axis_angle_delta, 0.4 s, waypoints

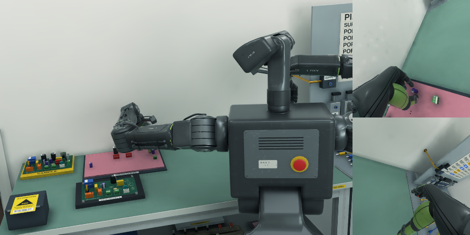R 460 -38 1053, 0 0 -100, 97 -26 0, 96, tips 15 -12 123, 21 106 124, 4 106 125, -13 107 122, -28 104 102. L 547 505 857, -1 0 -100, -90 44 1, 11, tips 15 -28 124, 16 -65 125, 6 -43 74, -9 -40 66, -21 -39 59. Base. Camera -1204 83 1559, 94 17 -30, 15 -99 -7

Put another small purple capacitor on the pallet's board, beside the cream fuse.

right position: 0.0 0.0 0.0
left position: 0.1 0.0 -0.4; gripper: 0.9; thumb: 0.0 -0.3 0.0; index: 0.0 0.1 0.0; middle: 0.0 0.0 0.0; ring: 0.0 0.0 0.0; little: 0.0 0.0 0.0
base: 0.0 0.0 0.0
